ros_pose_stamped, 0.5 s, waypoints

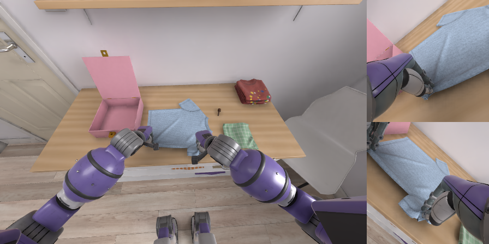R 371 -101 784, -4 0 -100, 99 13 -4, 0, tips 15 35 123, 21 46 124, 5 44 123, -13 47 122. L 426 128 769, -4 0 -100, -100 6 4, 0, tips 13 -42 125, 21 -49 125, 2 -49 126, -12 -47 121. Base. Head -5 55. Camera 156 -6 1308, 57 -5 -82, -9 -100 0
right_pose: {position: {x: 0.3706, y: -0.1007, z: 0.7842}, orientation: {x: -0.659, y: -0.752, z: 0.013, w: 0.015}}
right_gripper: {position: 0.0000}
right_thumb: {thumb_x: 0.0145, thumb_y: 0.0349, thumb_z: 0.1226}
right_index: {index_x: 0.0213, index_y: 0.0462, index_z: 0.1243}
right_middle: {middle_x: 0.0047, middle_y: 0.0437, middle_z: 0.1234}
right_ring: {ring_x: -0.0126, ring_y: 0.0470, ring_z: 0.1217}
left_pose: {position: {x: 0.4260, y: 0.1279, z: 0.7691}, orientation: {x: 0.684, y: -0.729, z: -0.014, w: 0.014}}
left_gripper: {position: 0.0000}
left_thumb: {thumb_x: 0.0133, thumb_y: -0.0415, thumb_z: 0.1246}
left_index: {index_x: 0.0214, index_y: -0.0491, index_z: 0.1253}
left_middle: {middle_x: 0.0025, middle_y: -0.0492, middle_z: 0.1262}
left_ring: {ring_x: -0.0123, ring_y: -0.0469, ring_z: 0.1213}
base: {forward: 0.0000, left: 0.0000, turn_left: 0.000}
head: {pan: -0.086, tilt: 0.961}

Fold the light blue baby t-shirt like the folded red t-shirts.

right_pose: {position: {x: 0.3900, y: -0.1017, z: 0.8090}, orientation: {x: -0.658, y: -0.751, z: 0.038, w: 0.046}}
right_thumb: {thumb_x: 0.0207, thumb_y: 0.0710, thumb_z: 0.1036}
right_index: {index_x: 0.0173, index_y: 0.0233, index_z: 0.1111}
right_middle: {middle_x: 0.0052, middle_y: 0.0340, middle_z: 0.1175}
right_ring: {ring_x: -0.0125, ring_y: 0.0464, ring_z: 0.1217}
left_pose: {position: {x: 0.4298, y: 0.1273, z: 0.7725}, orientation: {x: 0.683, y: -0.728, z: -0.042, w: 0.042}}
left_thumb: {thumb_x: 0.0216, thumb_y: -0.0846, thumb_z: 0.0975}
left_index: {index_x: 0.0176, index_y: -0.0241, index_z: 0.1112}
left_middle: {middle_x: 0.0059, middle_y: -0.0342, middle_z: 0.1174}
left_ring: {ring_x: -0.0120, ring_y: -0.0471, ring_z: 0.1212}
base: {forward: 0.0000, left: -0.0001, turn_left: 0.000}
